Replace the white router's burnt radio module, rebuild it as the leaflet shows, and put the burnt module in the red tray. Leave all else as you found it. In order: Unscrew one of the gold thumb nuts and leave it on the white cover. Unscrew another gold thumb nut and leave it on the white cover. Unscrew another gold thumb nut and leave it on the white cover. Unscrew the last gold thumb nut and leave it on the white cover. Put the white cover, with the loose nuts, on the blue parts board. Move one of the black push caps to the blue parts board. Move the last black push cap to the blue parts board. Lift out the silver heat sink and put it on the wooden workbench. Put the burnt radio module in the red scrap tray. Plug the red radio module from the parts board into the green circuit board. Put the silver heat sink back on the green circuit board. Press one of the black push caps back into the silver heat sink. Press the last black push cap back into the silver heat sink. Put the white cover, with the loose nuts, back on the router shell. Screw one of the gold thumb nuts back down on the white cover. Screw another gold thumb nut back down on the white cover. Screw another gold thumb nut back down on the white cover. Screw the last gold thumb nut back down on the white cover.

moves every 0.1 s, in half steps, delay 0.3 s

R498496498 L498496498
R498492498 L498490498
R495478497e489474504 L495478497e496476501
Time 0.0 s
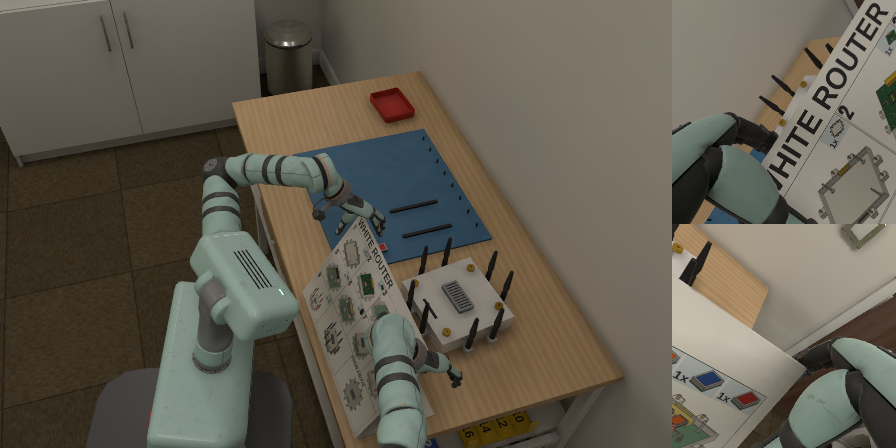C548 R554797411500600500600500501080t513490603i518589604m503590605e525735338 L521790504500600500400500499081t513510603i518411604m503411605e437776534

R495464497500500498500e479450506 L495464497500500498500e490456500
R495450497e477442508 L493452497e492446501
R495444497e477442506 L493444497e496440501
R496454499e483452505 L498454498e498446500
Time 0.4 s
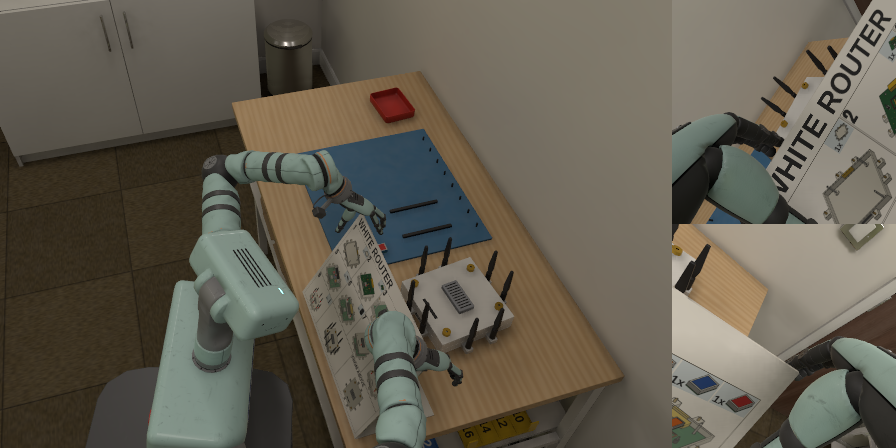C548 R554793411500600500600500501080t513490603i518589604m503590605e523729338 L521786504501600500400501499081t513510603i518411604m503411605e436771534

R500464498e487460507 L500462498e498454500
R502464498e487460507 L500464498e496454501
R500462498e487460505 L500462498e496454501
R498464498e489462504 L498462498e498456500
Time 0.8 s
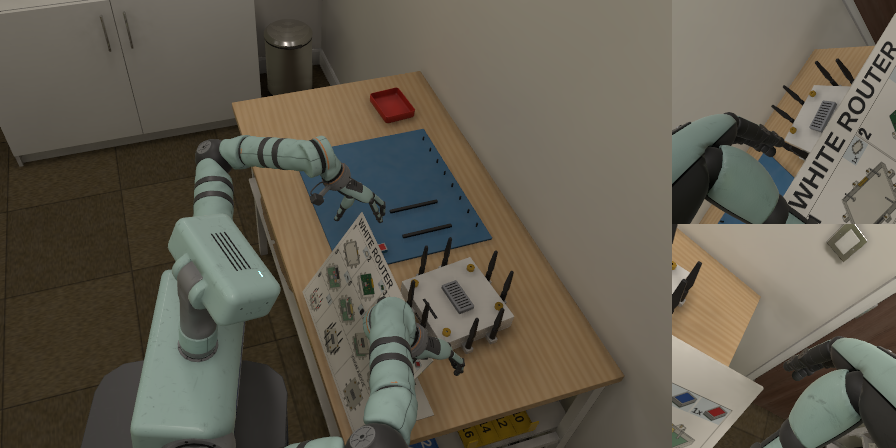C548 R554782411501600500600499501080t513490603i518589604m503590605e518718339 L521776504501600500400501499081t513510603i518411604m503411605e435759534

R497462496e489460504 L497460496e498456500
R497458496e489458504 L497458496e498452500
R498460498e489458506 L498458498e498450500
R500460498e487456508 L500458498e498450500
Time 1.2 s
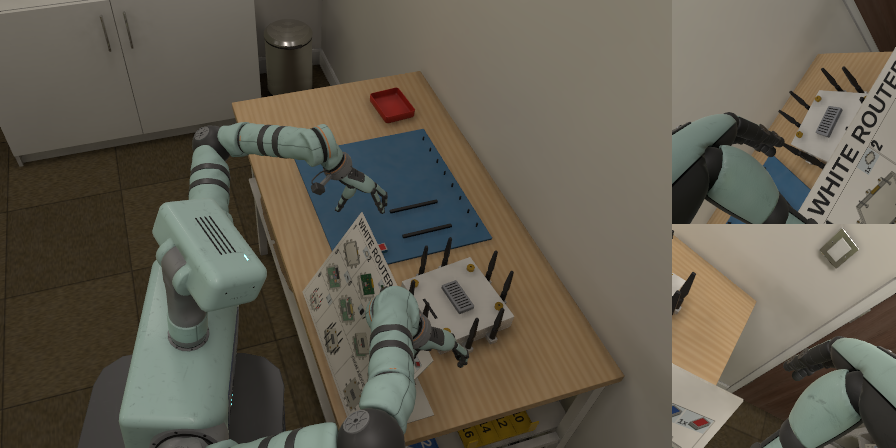C548 R554774411501600499600500501080t513490603i518589604m503590605e515709340 L521768504501600500400501499081t513510603i518411604m503411605e435749534

R500464498e489458508 L500462498e500454500
R500470498e493462507 L500468498e498458500
R500482498e495472507 L500480498e500468500
Re497488507 Le502488500
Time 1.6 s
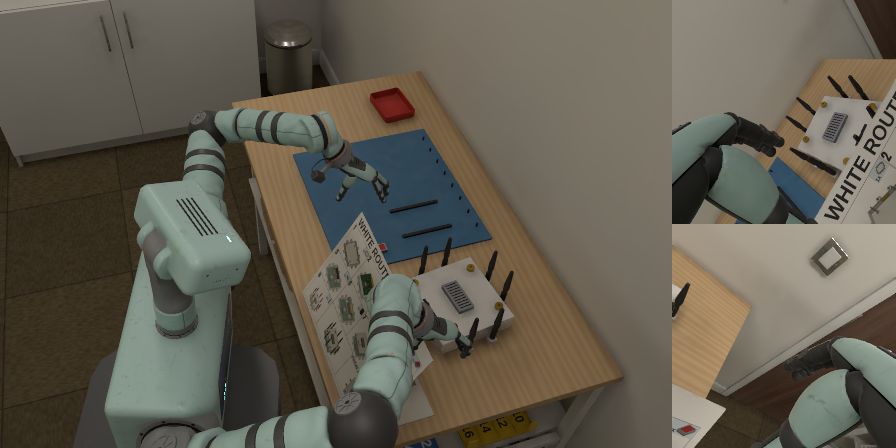C548 R554765411501600499600499501080t513490603i518589604m503590605e513699341 L521759504501600500400501499081t513510603i518411604m503411605e434739534

R499498496500500502500
L499496496500500500500
hold
hold
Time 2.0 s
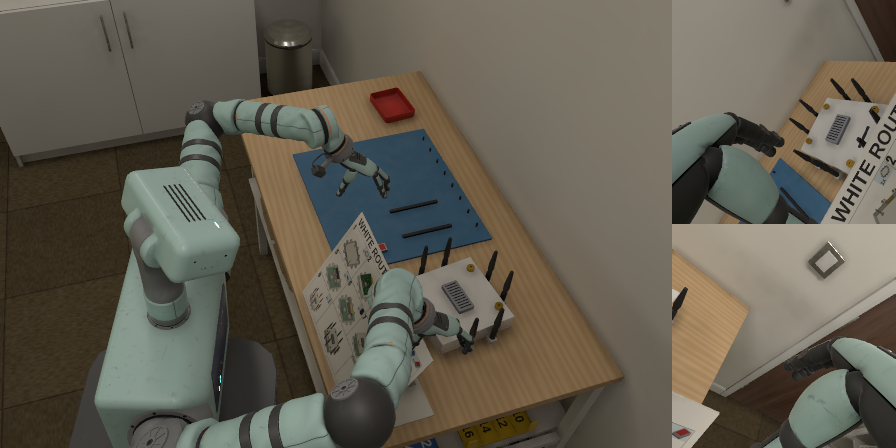C548 R554765411500600500600500501080t513490603i518589604m503590605e512695342 L521758504501600500400501499081t513510603i518411604m503411605e434735535

B500501499
R496496499 L496494499 B498503494
B494507486
B491511477
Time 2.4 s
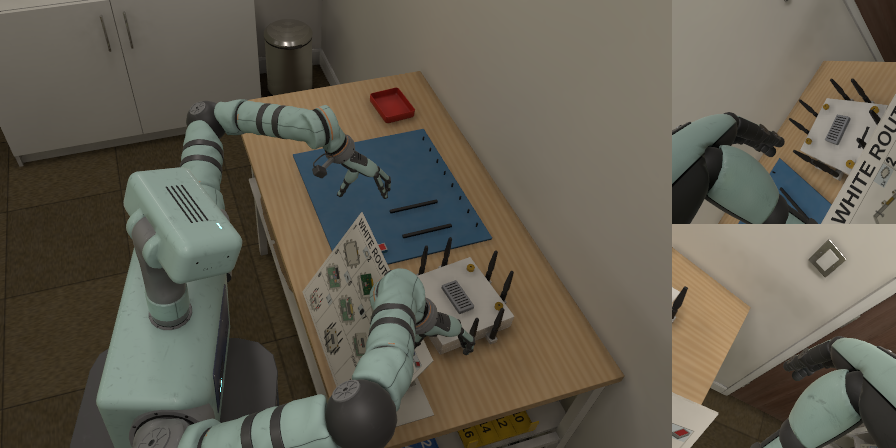C548 R555764411499600500600501501080t513490603i518589604m503590605e512695342 L522758504500600500400500499081t513510603i518411604m503411605e434735535

B488515469
B485519461
B482523454
B480526447
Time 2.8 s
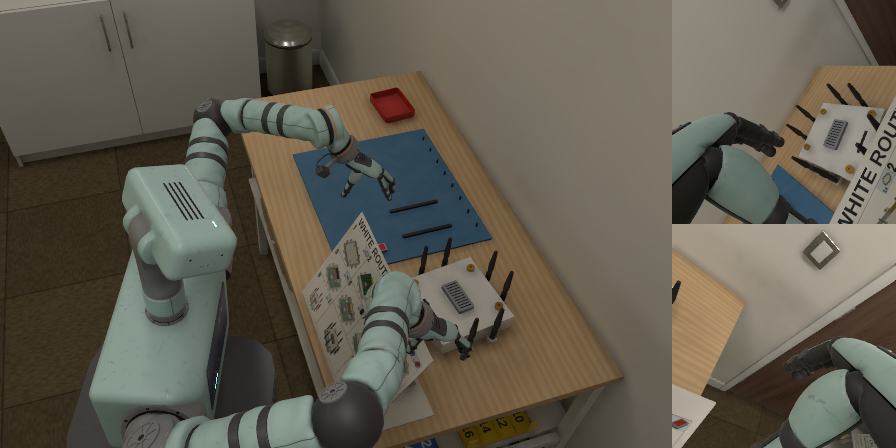C548 R552765408499600500600501495080t513490603i518589604m503590605e504695342 L525758502500600500400500506081t513510603i518411604m503411605e439735539

B478529441
B476533435
B474535431
B473537427
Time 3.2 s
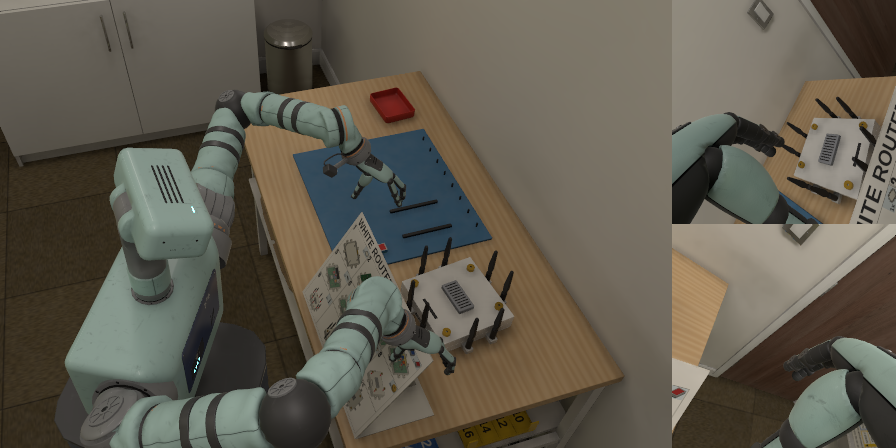C548 R543764401499600500598501479080t513490603i518589604m503590605e486695343 L531758498500600500402500521081t513510603i518411604m503411605e453735548

B472539423
B471540420
B470541419
B470541419
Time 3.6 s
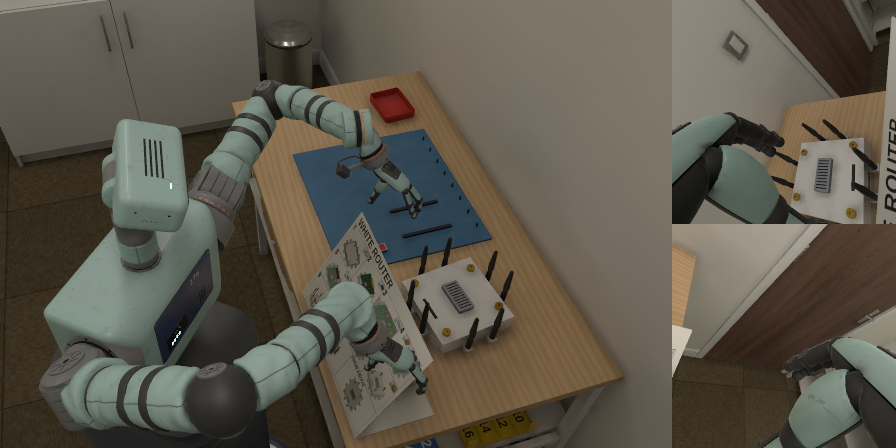C548 R529764394500600500591500458080t513490603i518589604m503590605e461695350 L540758492500600500409500542081t513510603i518411604m503411605e474735557

B470541419
B471541420
B472540422
B472538425
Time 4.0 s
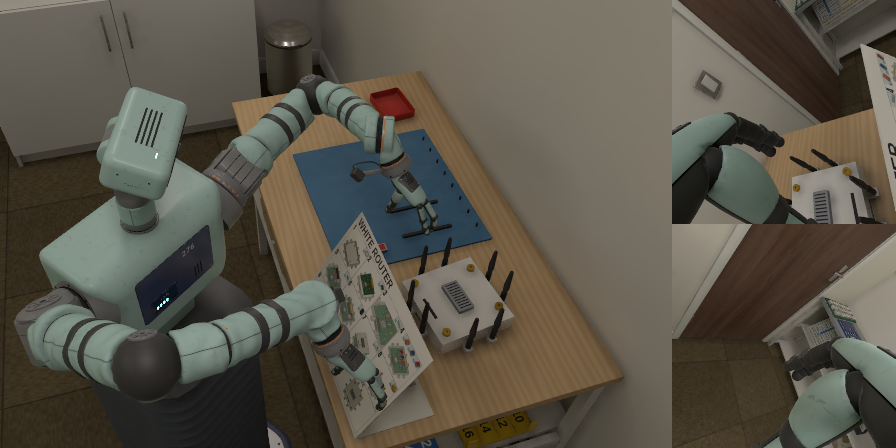C548 R512764389499600500577500436080t513490603i518589604m503590605e436695364 L547758482500600500423500564081t513510603i518411604m503411605e500735561

B473536428
R496496499500500498500 B475533433
B477531439
B480528445
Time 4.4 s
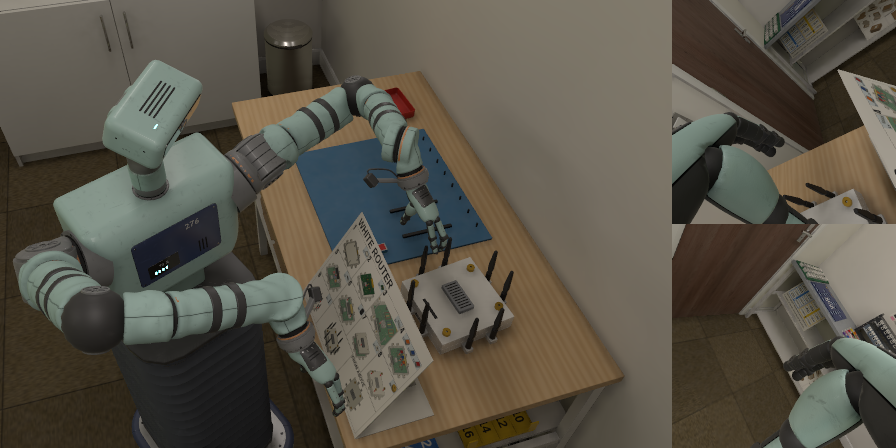C548 R497764389499600500561500420080t513490603i518589604m503590605e416695382 L551758471500600500440500580081t513510603i518411604m503411605e524734559

B482524451
B484520458
B487517466
B490513474
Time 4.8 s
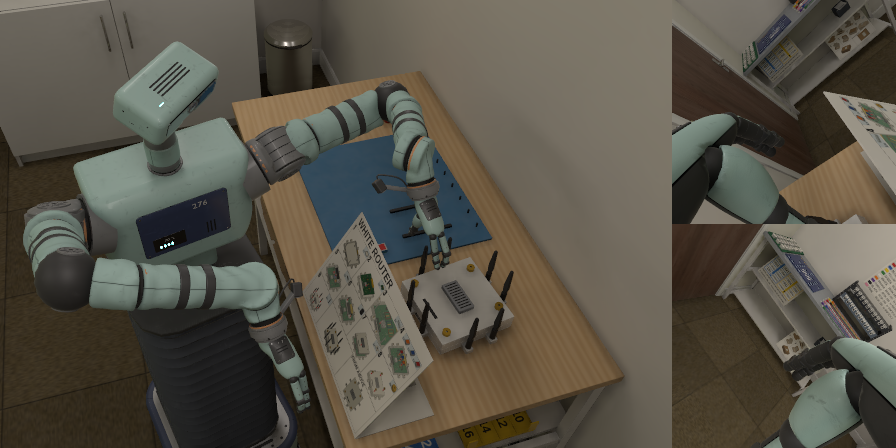C548 R485764392500600500546500411080t513490603i518589604m503590605e404695398 L553758463500600500454500589081t513510603i518411604m503411605e541734554

B493509482
B496505491
hold
hold
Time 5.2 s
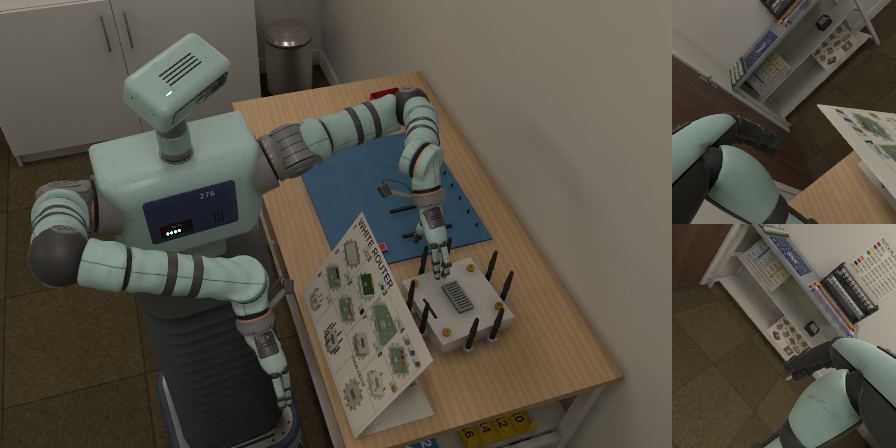C548 R479764393500600500538500408080t513490603i518589604m503590605e399695407 L553758458500600500462500592081t513510603i518411604m503411605e549734551

hold
hold
hold
L499500506500506500500t500498501i500502501m500503500
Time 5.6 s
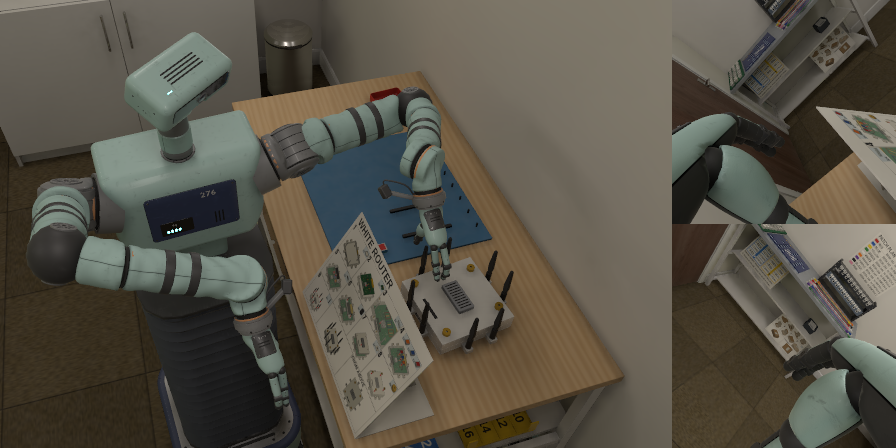C548 R479764393500600500538500407080t513490603i518589604m503590605e399695407 L553758458500600500462500593081t513510603i518411604m503411605e550734551

L501506508500512500500t500492501i500508501m500508500
L504514509500522498500t500489501i500511501m500512500
L505520513500530498500t500488500i500512500m500512500
L507522517500534500500t500488500i500511500m500512500
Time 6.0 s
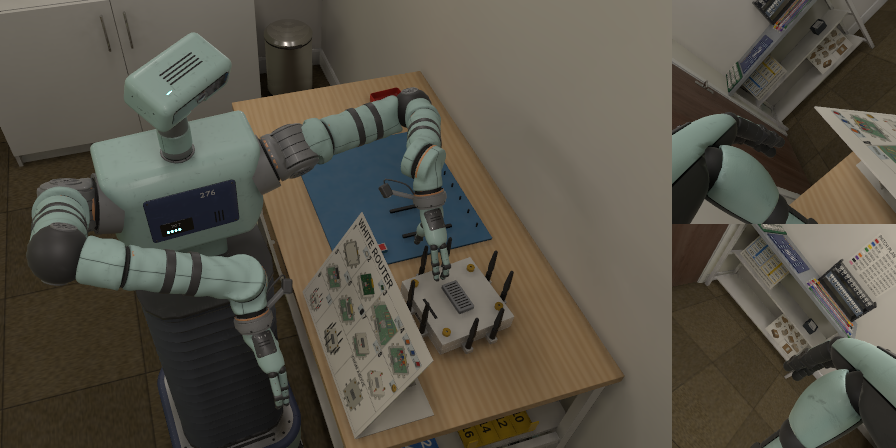C548 R479764393500600500538500407080t513490603i518589604m503590605e399695407 L554759459500600500467500594081t513508604i518414605m503414605e549736552

L507524517500536500500t500488500i500511500m500512500
L507524517500536498500t500487500i500512500m500512500
L508524519500536498500t500496500i500501500m500501500
L508524519500536498500t500492499i500503499m500501499
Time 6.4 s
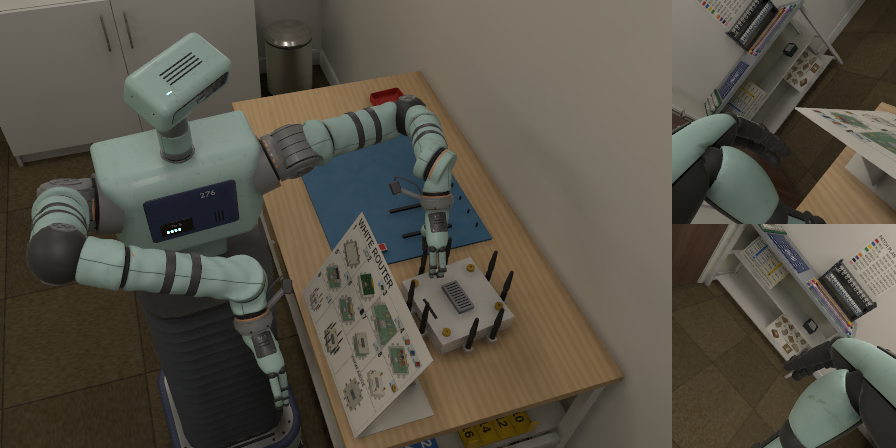C548 R479764393500600500538500407080t513490603i518589604m503590605e399695407 L556764462501600499491501600051t513493605i518429606m503429605e548744554

L507524517500536500500t500498500i500503500m500504500
L507524517500536500500t500499500i500503500m500502500
L509524517500536498500t500494500i500506500m500504500
L507524517500536498500t500501500i500501500m499500500
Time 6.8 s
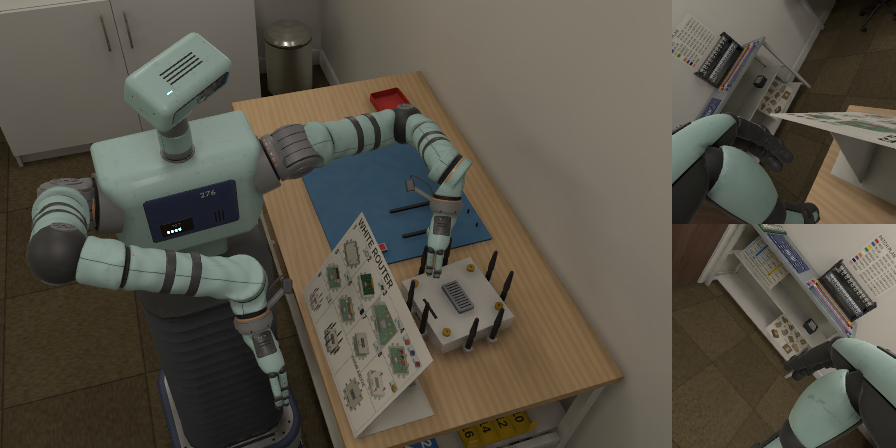C548 R479764393500600500538500407080t513490603i518589604m503590605e399695407 L558771466501600499519501598037t513484604i518435605m503434605e547751555

L507522517500536498500t500495499i500503499m500502499
L507524517500534498500t500502500i500499500m500501500
L507524517500534498500
L507522517500536498500
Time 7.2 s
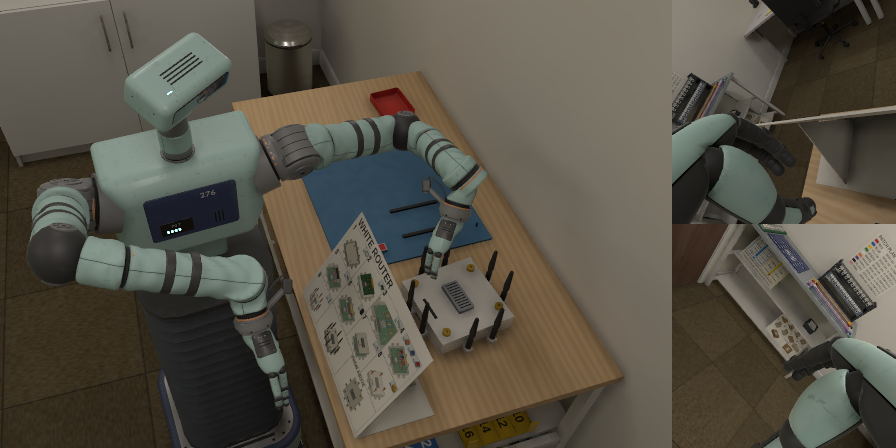C548 R479764393500600500538500407080t513490603i518589604m503590605e399695407 L561777469502600498545501589032t513482604i518439605m503437605e547755554

L507524517502536500500
L509524517502536500500
L510524519500536498500
L508524519498536498500
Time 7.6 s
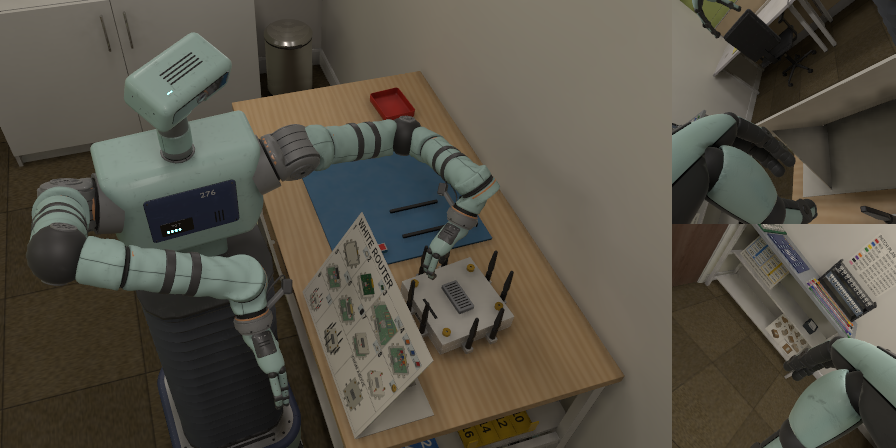C548 R479764393500600500538500407080t513490603i518589604m503590605e399695407 L563783473501600498568501574033t513483604i518438605m503438605e548756551

L507524517500536498500
L507524517500536498500
L507524517500534500500
L507522517500534500500
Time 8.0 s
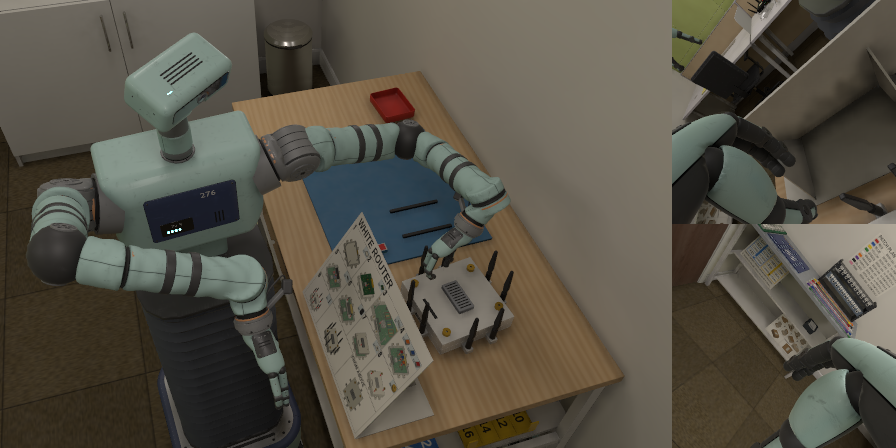C548 R479764393500600500538500407080t513490603i518589604m503590605e399695407 L565789476501600496586501552033t513483604i518438605m503438605e549757548

L508522519500536498500
L506524519500536498500
L505524517500536498500
L503524518500536498500
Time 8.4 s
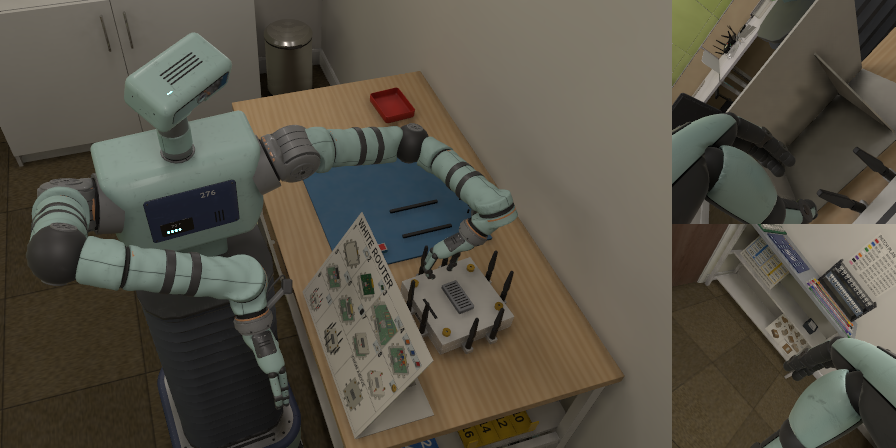C548 R479764393500600500538500407080t513490603i518589604m503590605e399695407 L568795480500600496596501527033t513483604i518438605m503438605e551757545

L501524518500536498500
L499524518498536500500e506498487
L497524519498536500500e506488491
L497522519500536498500e505488493
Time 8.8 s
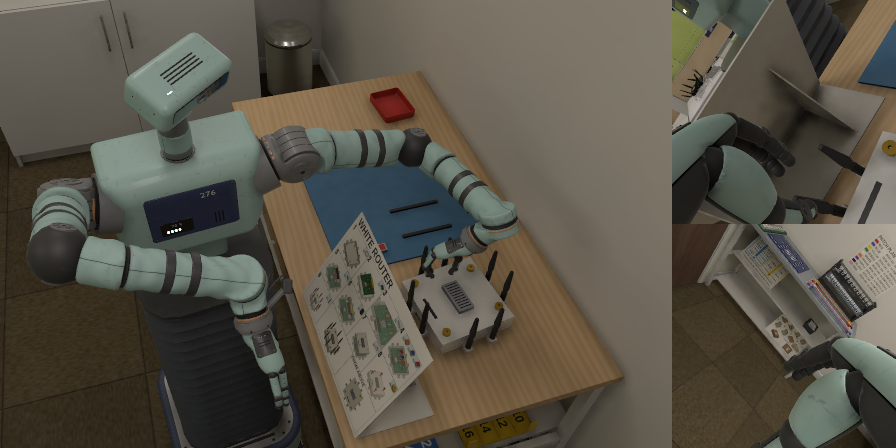C548 R479764393500600500538500407080t513490603i518589604m503590605e399695407 L569801484500600495600500499033t513483604i518438605m503438605e552757542

L495522519500536498500e504494491
L494522520500534500500e503494493
L493522518500532500500e503496493
L494516513500524500500e502494498
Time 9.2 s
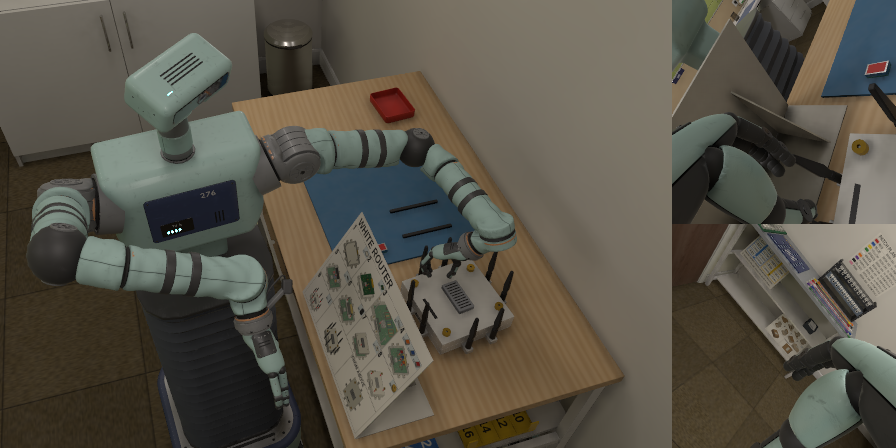C548 R479764393500600500538500407080t513490603i518589604m503590605e399695407 L569807488498600495596500471033t513483604i518438605m503438605e553755540

L494508509500516498500e502498498
Le500498500
hold
hold
